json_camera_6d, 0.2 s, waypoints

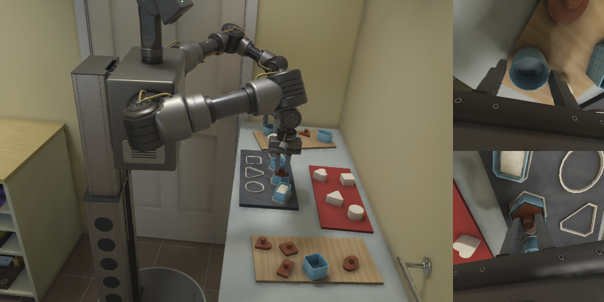R 200 64 1386, -5 88 47, -100 -6 0, 22. L 201 -111 1763, -5 88 48, 49 44 -75, 67. Base. Camera 1647, 5 -88 -48
{"right": {"position": [0.200, 0.064, 1.386], "rotation": [-0.025, 0.472, -0.881, -0.998, -0.056, -0.002], "gripper": 0.022}, "left": {"position": [0.201, -0.111, 1.763], "rotation": [0.868, -0.197, 0.456, 0.494, 0.441, -0.749], "gripper": 0.067}, "base": [0.000, 0.000, 0.000]}

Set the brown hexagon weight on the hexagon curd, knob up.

{"right": {"position": [0.200, 0.064, 1.386], "rotation": [-0.025, 0.473, -0.881, -0.998, -0.055, -0.001], "gripper": 0.029}, "left": {"position": [0.201, -0.111, 1.762], "rotation": [0.868, -0.198, 0.456, 0.494, 0.441, -0.750], "gripper": 0.055}, "base": [0.000, 0.000, 0.000]}
